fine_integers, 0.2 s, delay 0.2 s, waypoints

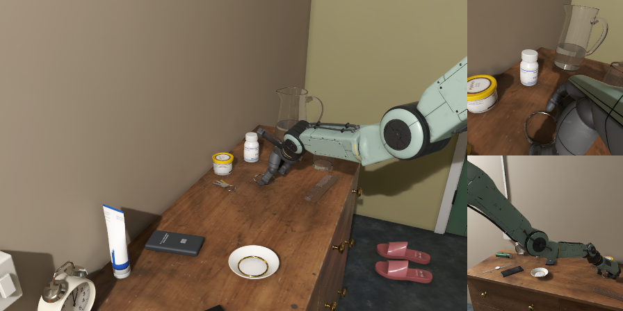R 674 -445 15, 45 3 -89, 7 -100 0, 43, tips 20 14 144, 20 99 145, 8 52 89, -13 48 79. Camera 309 627 612, 37 -83 -42, -91 -41 0
67432,-44517,1487,-30343,-1064,-7271,4294,2010,1359,14404,1968,9910,14482,776,5216,8917,-1331,4845,7944

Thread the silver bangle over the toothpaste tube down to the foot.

67520,-44490,975,-30360,-1033,-7266,4239,1810,1359,14404,1965,9911,14478,777,5216,8927,-1333,4844,7954
